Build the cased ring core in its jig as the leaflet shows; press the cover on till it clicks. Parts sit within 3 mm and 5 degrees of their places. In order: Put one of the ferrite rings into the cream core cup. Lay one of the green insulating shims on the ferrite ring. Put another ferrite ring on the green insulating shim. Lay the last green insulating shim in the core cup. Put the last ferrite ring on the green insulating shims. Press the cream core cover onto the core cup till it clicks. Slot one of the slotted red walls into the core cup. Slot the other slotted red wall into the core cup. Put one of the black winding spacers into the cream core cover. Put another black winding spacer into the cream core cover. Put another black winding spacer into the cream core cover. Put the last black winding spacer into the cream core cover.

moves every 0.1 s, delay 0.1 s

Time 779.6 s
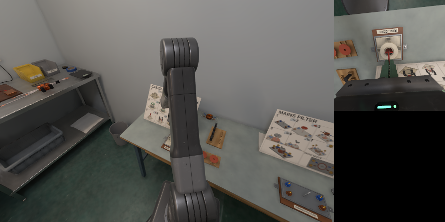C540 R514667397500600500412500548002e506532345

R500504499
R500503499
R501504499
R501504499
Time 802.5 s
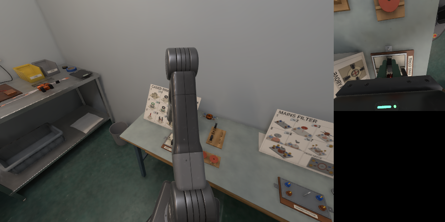C540 R523685389500600500452500412013e509541356

hold
hold
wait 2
R500491499
R500481499500501500500
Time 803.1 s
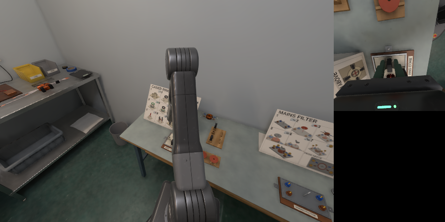C540 R523685389500600500452500412025e509541356

R501469499500505500500
R503461500500511500505
R507456502500516500500
R512456505500518500500
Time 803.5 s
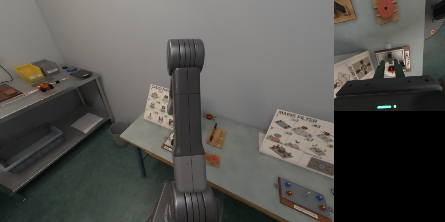C540 R524671389500600500443500418025e510533347

R520460509500519500500
R527466513500520500500
R534476517500519500500
R539485519500519500500
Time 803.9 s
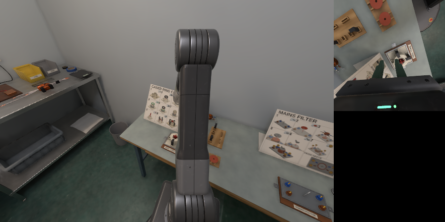C540 R533655394500600500422500438030e516525337

R541493520500519500500
R542497520500519500500
R542499520500519500500
R542500520500520500500
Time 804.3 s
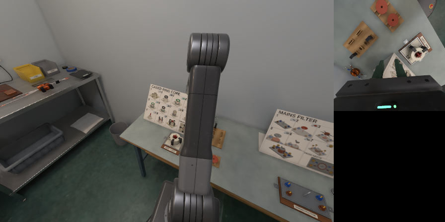C540 R551652403500600500407500462030e524528340

R542500520500520499500
R542499520501519499500
R541501520501519499500
R541504520500519500500
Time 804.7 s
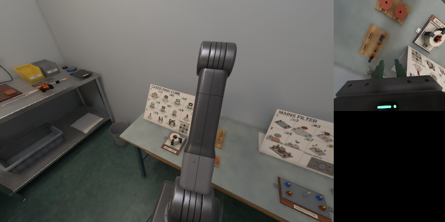C540 R569652412500600500400500491030e533535347

R539511519500519500500
R536519517500519500500
R529529514501519499500
R522536511501519499500
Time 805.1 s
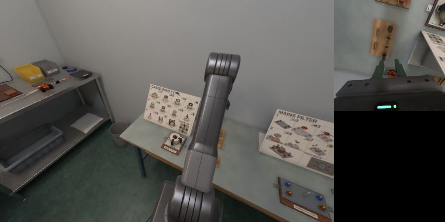C540 R585659420499600499402500520030e543545355

R514537506500518499500
R508535503500515500500
R503526501501511500500
R501517500501507500500
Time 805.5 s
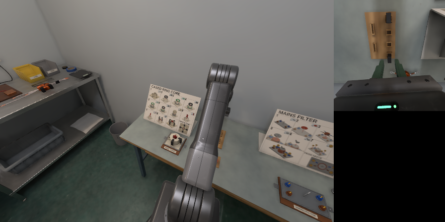C540 R591674423500600499410500543030e549557363

R499507499
R499502499500501499500
hold
hold
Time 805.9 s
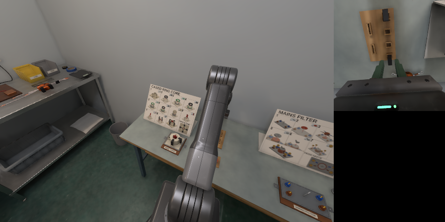C540 R591678423500600500412500547030e550559364

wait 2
R499504499
R499509499
R499515499
R500517499
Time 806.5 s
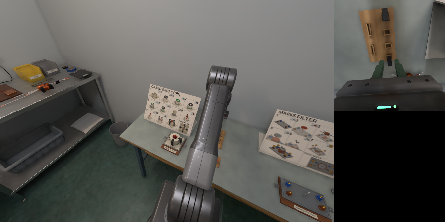C540 R591680423500600500412500547030e550560365

R500514499
R500508499
R500504500
R499502499
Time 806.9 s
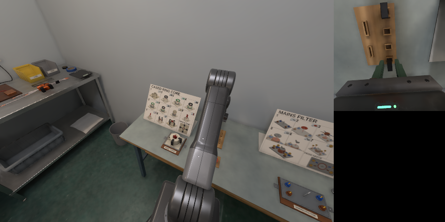C540 R591686423500600500412500547030e551564367

R499501499
hold
R500499499500500500470
R500499499
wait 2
